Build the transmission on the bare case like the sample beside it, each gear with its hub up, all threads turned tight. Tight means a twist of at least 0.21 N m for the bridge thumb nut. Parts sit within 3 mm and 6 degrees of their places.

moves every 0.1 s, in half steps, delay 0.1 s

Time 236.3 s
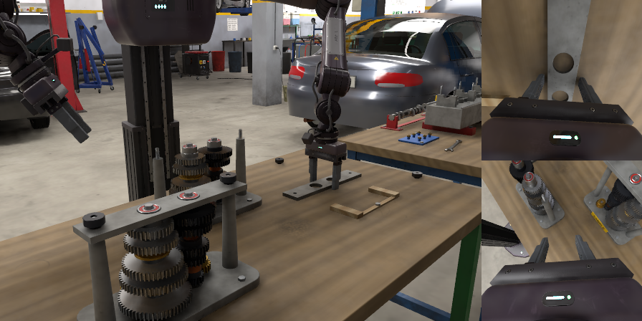C517 R426553460555582514524500403053e339469504 L560612547500600500434500575069e570486595

L501500503500500500460
hold
hold
L499498502500500500460
L499498502500500500490
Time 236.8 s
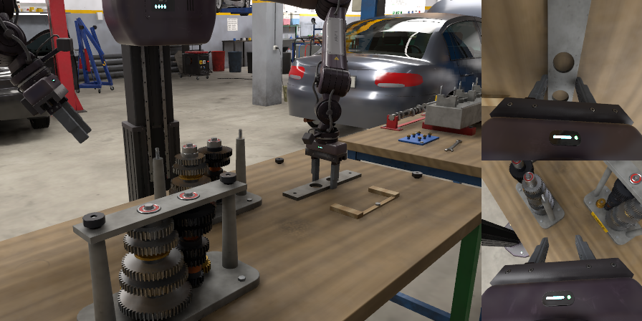C517 R426553460555582514524500403053e339469504 L560612547500600500434500575054e570486595

L499498502500500500490
L497484501500500500490
L496460500
L490434494
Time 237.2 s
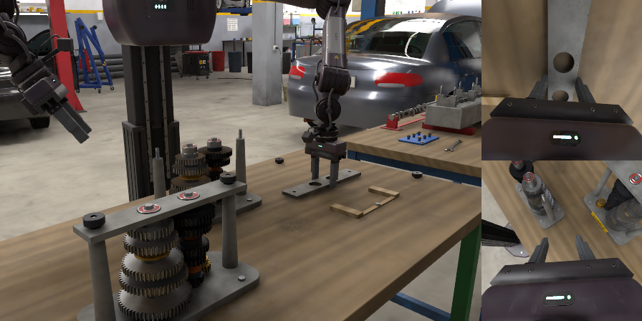C517 R426553460555582514524500403053e339469504 L560608547500600500434500575053e570484597

L477414488
L466406482
L460404481500498500500
L457406479
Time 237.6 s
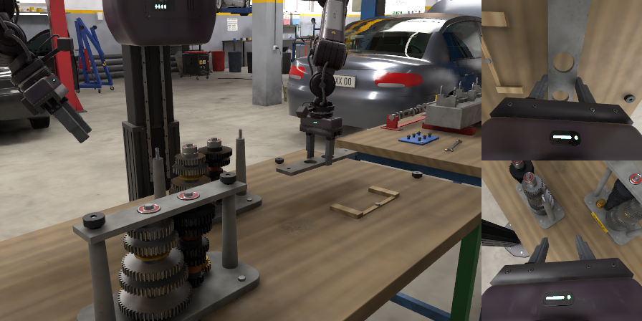C517 R426553461555582514524500403053e338469504 L553589544500600500434500575053e572476601

L456410476
L451414473e501468475
L441422470e499470460
L433432464500498500500e493476442
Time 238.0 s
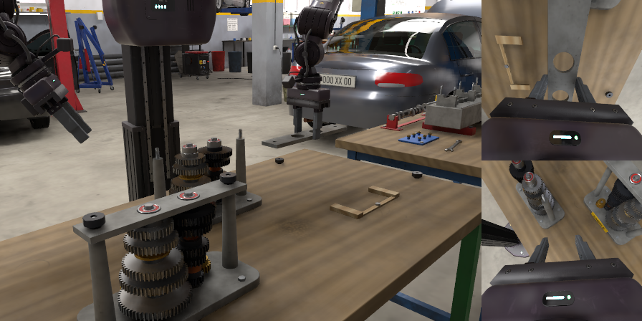C517 R426553461555582514524500403053e339469504 L544572538500600500433500575053e572471599

L426444460
L419456456
L414468453e475474410
L412480452500498500500e464474401
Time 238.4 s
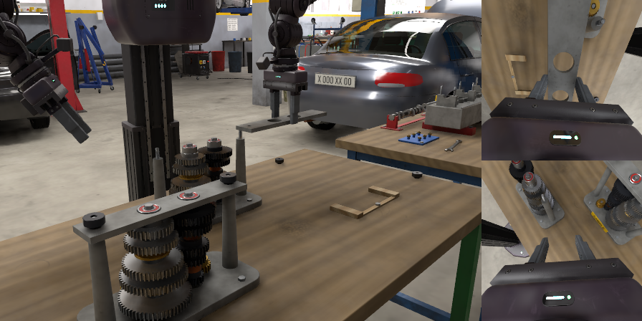C517 R426554460555582514524500403053e339469504 L527561529500600500433500574053e570467585

L411488454e455492403
L409494453e447490405
L409500453499498502500e440484410
L411500454e438494421
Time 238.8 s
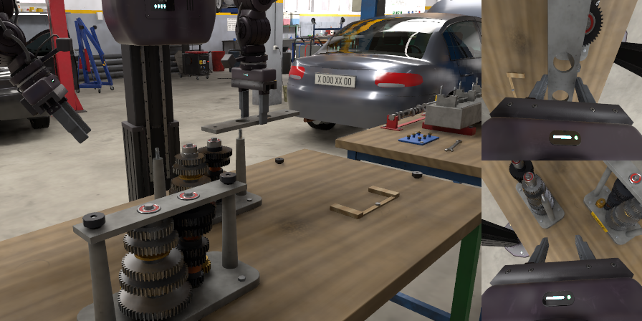C517 R426553460555582514524500403053e339469504 L507559517501600501432500573053e560463563

L414498453e432502427
L414498453e421486429
L415500456497498501500e417488436
L428502464
